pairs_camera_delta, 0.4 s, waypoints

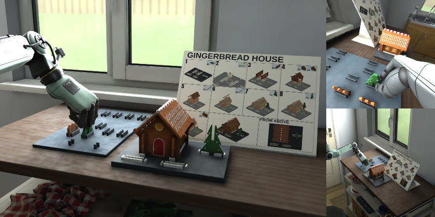R -234 46 934, -6 78 63, 93 27 -25, 0, tips 20 46 148, 22 66 150, 8 53 77, -13 50 69. Base. Camera 351, 2 -96 -26

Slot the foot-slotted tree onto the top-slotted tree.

position x=+103 y=-94 z=-48 rotation rx=-1.5 ry=+3.1 rz=-3.6 grip=+1 thumb thumb_x=+1 thumb_y=+12 thumb_z=-4 index index_x=+2 index_y=-12 index_z=-4 middle middle_x=+0 middle_y=+0 middle_z=-1 ring ring_x=+0 ring_y=+0 ring_z=-1 | base forward=+0 left=+0 turn_left=+0.0
